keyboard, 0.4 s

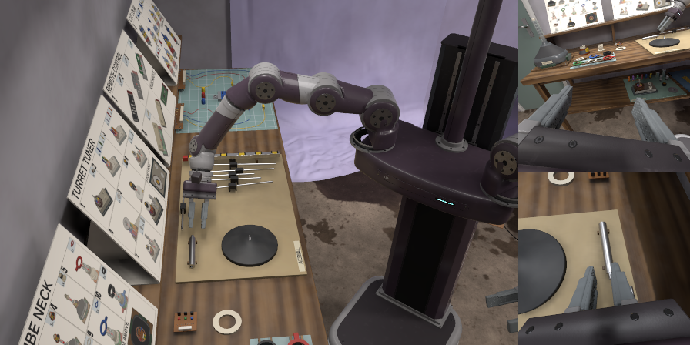R -172 1009 1100, -7 77 -63, -98 -16 -8, 25. L 565 961 751, -97 22 -11, -3 35 94, 94. Base. Camera 1075, 0 60 80, 100 -1 0

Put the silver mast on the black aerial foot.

R> a10 f2 s1
